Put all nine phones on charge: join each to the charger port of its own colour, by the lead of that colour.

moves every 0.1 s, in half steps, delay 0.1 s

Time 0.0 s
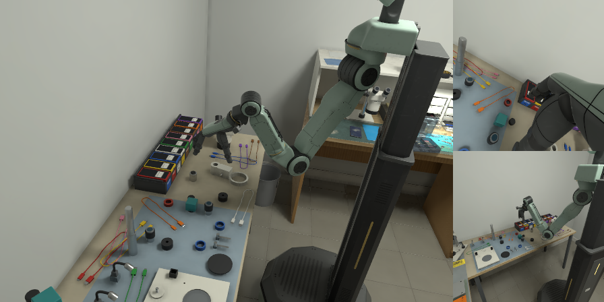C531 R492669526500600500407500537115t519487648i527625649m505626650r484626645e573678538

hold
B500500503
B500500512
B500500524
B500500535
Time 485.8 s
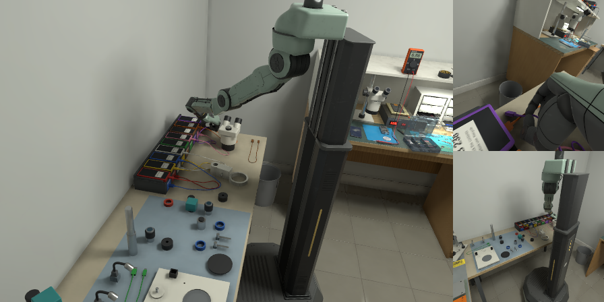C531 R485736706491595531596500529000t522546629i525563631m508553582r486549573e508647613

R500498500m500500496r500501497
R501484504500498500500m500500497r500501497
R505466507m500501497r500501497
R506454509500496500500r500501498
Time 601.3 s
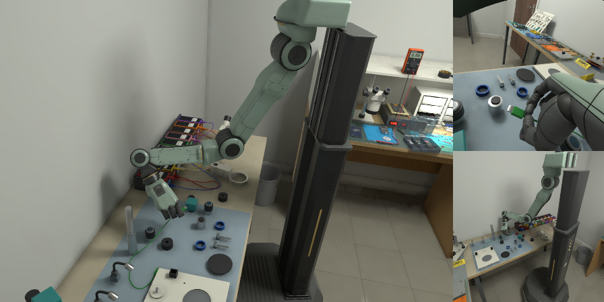C531 R462721501533594512538498408000t522545629i527563631m508554576r486552567e512664540

R521440476504566478500
R518434473502560478500
R515428468499552475500
R511426466495546473500
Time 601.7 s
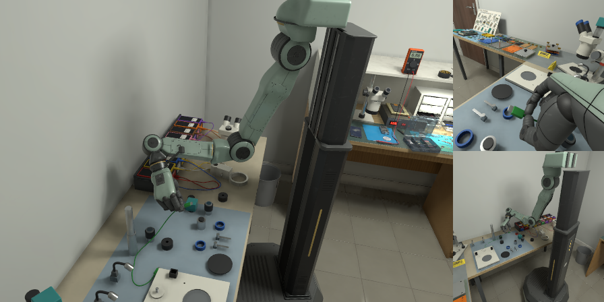C531 R466707494548587495492499400000t522545629i527563631m508554576r487552567e521669543

R509426465491540472500
R505424464491534472500
R503422464491530474500
R501416465493520476500
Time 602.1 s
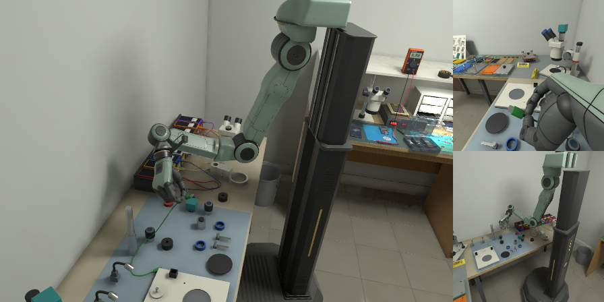C531 R468690485561575475463499407000t522545629i527563631m508554576r487552567e523669544

R497412465492510478500
R491408463490504480500
R489408465490502480500
R486408467489500482500
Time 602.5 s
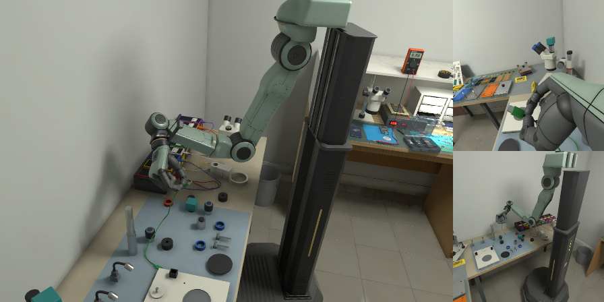C531 R468669477570563466456500410000t522545629i527562631m508554576r487552567e515666541

R489408465489500482500
R489406465491500482500
R489406465491500482500
R489408465489500482500
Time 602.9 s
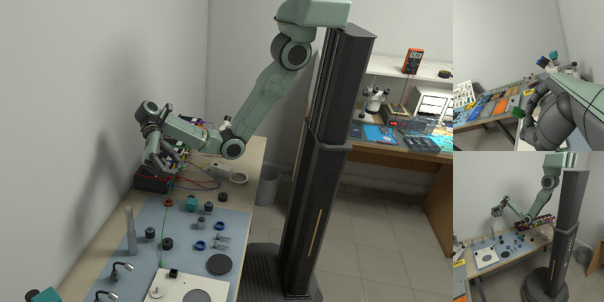C531 R465648469578551463457500410000t522545629i527563631m508554576r487552567e505661537

R489410465489500482500
R490408467491500482500
R491406472493502484500t501507497i500493496
R493402476495502487500i499494496
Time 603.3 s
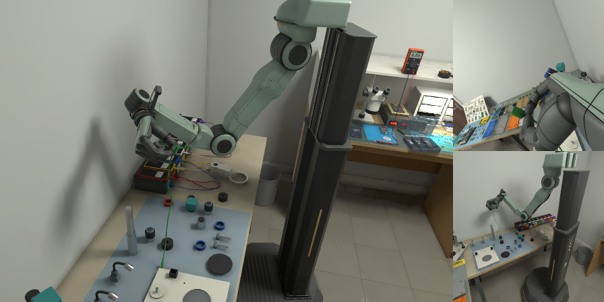C531 R463627462584537460457500410000t522545629i527562631m508554576r487552567e496654533

R495402483494500491500t500506497i499494497
R498404491495500495500t501505497i500495497
R499410496t501506497i501494497
R500430498i501493496
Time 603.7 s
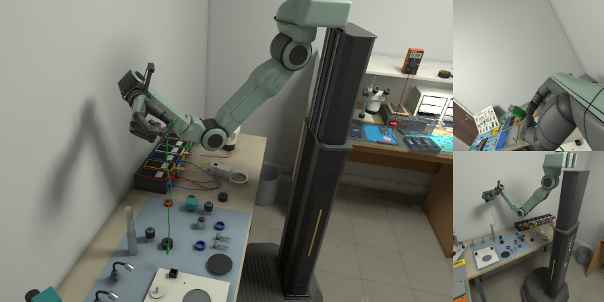C531 R462605458585531459457499410000t522545629i525562631m508554576r487552567e487646529

R500454500500500498500t501507497
R500478500t501508496i501492495
Rt501506497i501494496
R500500502t501504498i501496498
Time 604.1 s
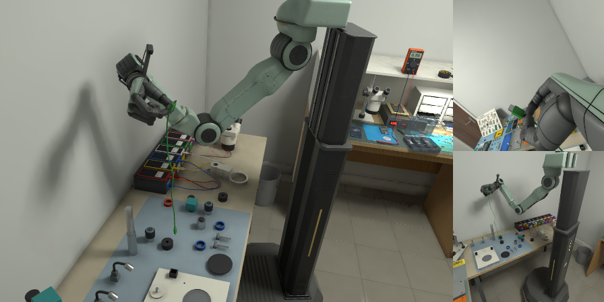C531 R462596458586531459457500410000t522545629i525562631m508554576r487552567e484643528

Rm500500501r500499501
R500500500m500500502r500499502
hold
hold
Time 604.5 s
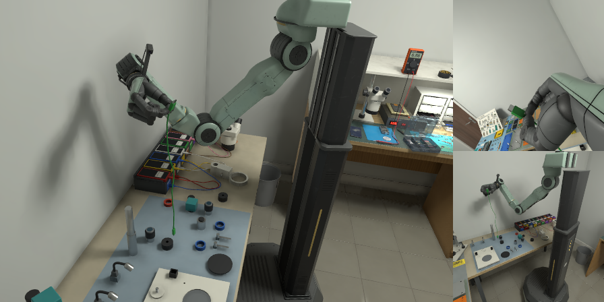C531 R462596458586531459456500410000t522545629i525562631m508554577r487551568e484643528

hold
hold
hold
hold
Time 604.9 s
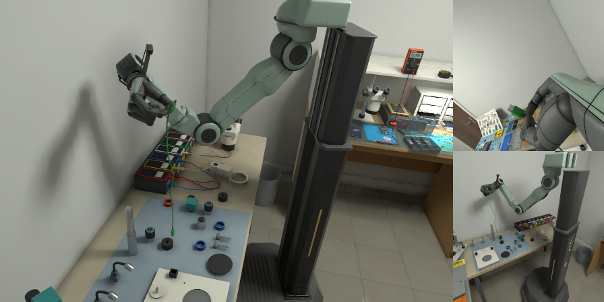C531 R462596458586531459457500410000t522545629i525562631m508554577r487551569e484643528

hold
hold
hold
hold
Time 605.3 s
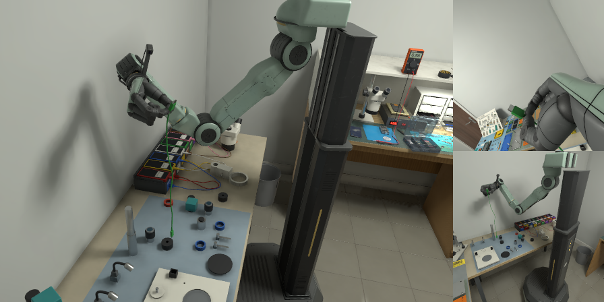C531 R462596458586531459457500410000t522545629i525562631m508554577r487551569e484643528

hold
hold
hold
hold
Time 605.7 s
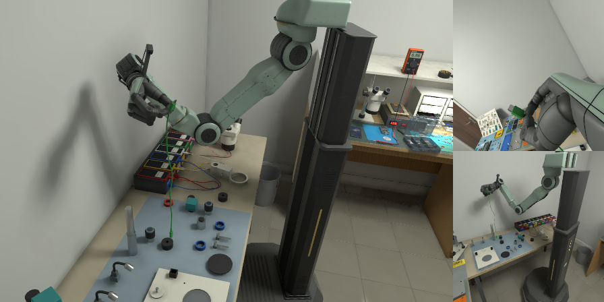C531 R462596458586531459457500410000t522545629i525562631m508554577r487551569e484643528

hold
hold
hold
hold
